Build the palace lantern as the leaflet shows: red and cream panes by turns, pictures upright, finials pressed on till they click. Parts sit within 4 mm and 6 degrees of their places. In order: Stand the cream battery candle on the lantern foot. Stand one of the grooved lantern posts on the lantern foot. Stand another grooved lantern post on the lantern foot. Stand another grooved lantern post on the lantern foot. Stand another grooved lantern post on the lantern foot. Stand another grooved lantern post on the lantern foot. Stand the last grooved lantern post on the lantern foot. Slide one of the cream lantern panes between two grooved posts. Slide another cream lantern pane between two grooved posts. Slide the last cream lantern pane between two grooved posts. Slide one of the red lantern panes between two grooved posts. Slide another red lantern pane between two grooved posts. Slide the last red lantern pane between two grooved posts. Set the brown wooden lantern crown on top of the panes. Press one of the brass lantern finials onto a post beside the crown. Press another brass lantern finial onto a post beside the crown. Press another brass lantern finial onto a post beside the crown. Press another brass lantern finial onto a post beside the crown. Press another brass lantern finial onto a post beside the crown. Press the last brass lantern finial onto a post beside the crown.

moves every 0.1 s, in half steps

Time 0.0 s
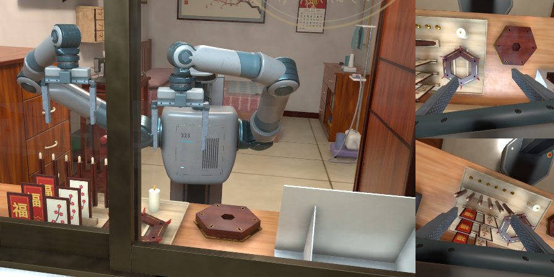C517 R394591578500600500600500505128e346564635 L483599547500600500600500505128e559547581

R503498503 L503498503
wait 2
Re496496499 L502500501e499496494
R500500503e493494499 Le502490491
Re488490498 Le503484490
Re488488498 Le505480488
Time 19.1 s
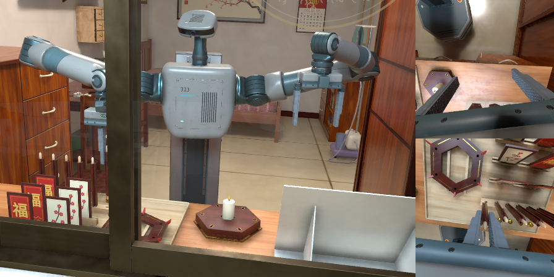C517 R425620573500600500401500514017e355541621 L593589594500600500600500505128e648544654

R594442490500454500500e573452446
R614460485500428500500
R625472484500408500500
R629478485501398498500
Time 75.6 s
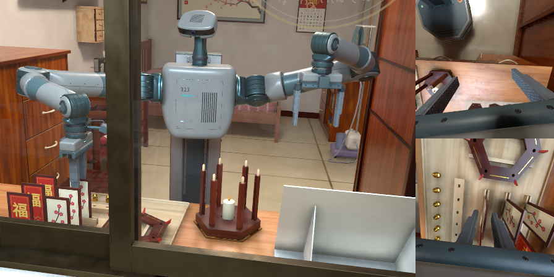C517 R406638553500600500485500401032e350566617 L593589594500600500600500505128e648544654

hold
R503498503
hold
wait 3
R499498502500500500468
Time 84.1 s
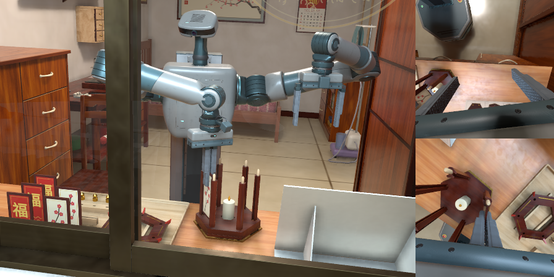C517 R505629552501600500407501463003e426546581 L593589594500600500600500505128e648543654

R497524503
hold
hold
hold
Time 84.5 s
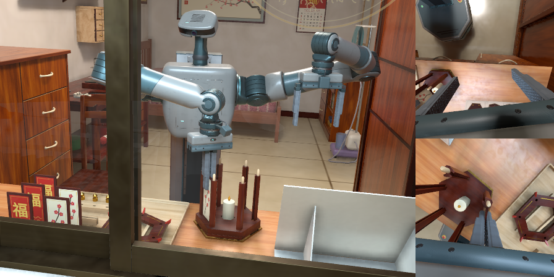C517 R505632552501600500407501463003e426547581 L593589594500600500600500505128e648543654

R497500500500500500529
R497496500
R499486502
R497468503
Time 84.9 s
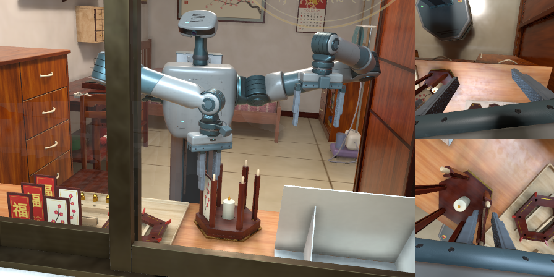C517 R505631552501600500407501463032e426547581 L593589594500600500600500505128e648543654

R497436503
R496408502
R487394500
R473398498
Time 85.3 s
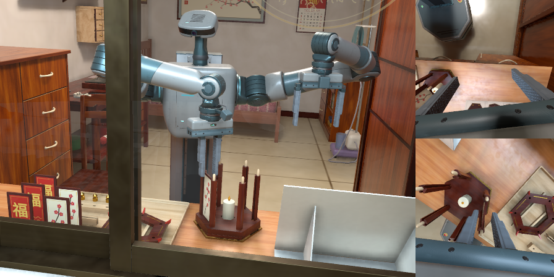C517 R504618552501600500407501463032e425542583 L593589594500600500600500505128e648543654

R440426492500492500500
R405454486500482500500
R368484481500468500500
R343502477500456500500
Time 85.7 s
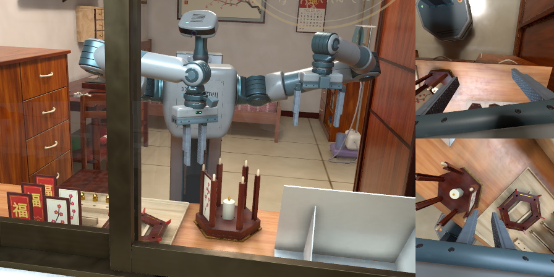C517 R490611550501600500411501454032e415539585 L593589594500600500600500505128e648543654

R329516475502448501500e370530525
R324520474500444503500
R324522474500442503500
R323522476499442502500
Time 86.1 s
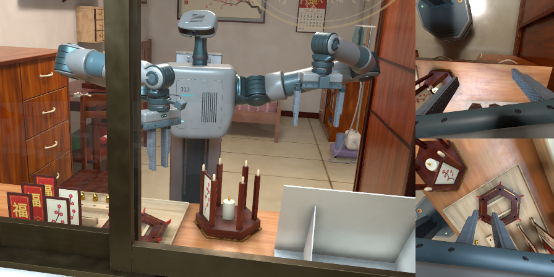C517 R464614545500600500429500430032e394543590 L593589594500600500600500505128e649544654

R320522473500442500500
R320522473500442500500e391538550
R320522473500442500500
R321524474500442503500
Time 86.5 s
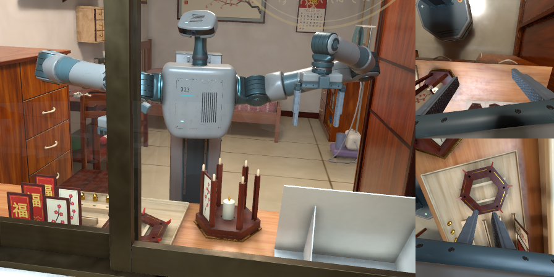C517 R437618541501600500453500412032e376549598 L593589594500600500600500505128e649544654

R321522474500442503500
R329524475500444503500
R347532478499454502500
R373546484499466502500
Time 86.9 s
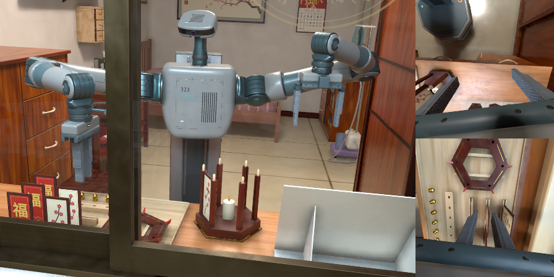C517 R412622536501600500479500402032e363556606 L593589594500600500600500505128e649544654

R415570490e472540515
R450586495e484536507
R477584499
R492566501
